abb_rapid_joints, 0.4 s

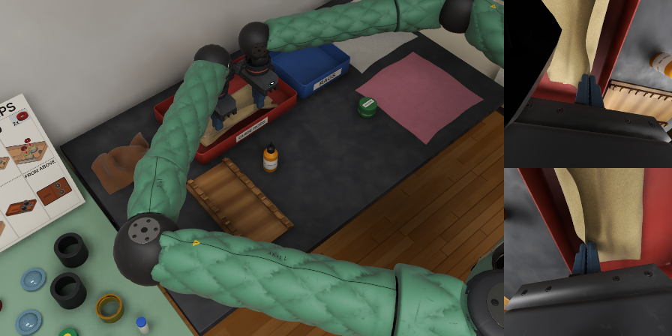R joints 86 17 -94 78 90 -86 -29, 864 56 47, -7 0 -100, 100 1 -7, 2. L joints 88 41 -93 92 87 -85 -38, 854 202 71, 0 0 -100, -100 0 0, 2. Torso joints 666. Base. Camera 106 683 1091, 46 -37 -81, -62 -78 0
T_ROB_R: MoveAbsJ [85.9,17.0,-93.7,78.4,90.0,-85.8,-29.0], vmax, fine, tool0;
T_ROB_R: g_MoveTo 1.8;
T_ROB_L: MoveAbsJ [87.5,40.7,-93.5,92.2,87.3,-84.7,-38.1], vmax, fine, tool0;
T_ROB_L: g_MoveTo 1.6;
Set_torso [665.8];
Set_base [0.0,0.0,0.0];

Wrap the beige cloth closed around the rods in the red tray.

T_ROB_R: MoveAbsJ [88.2,17.7,-94.4,80.3,89.0,-84.7,-27.6], vmax, fine, tool0;
T_ROB_R: g_MoveTo 1.7;
T_ROB_L: MoveAbsJ [87.8,40.7,-93.3,92.1,87.5,-85.0,-38.2], vmax, fine, tool0;
T_ROB_L: g_MoveTo 0.0;
Set_torso [663.7];
Set_base [0.1,0.0,0.0];
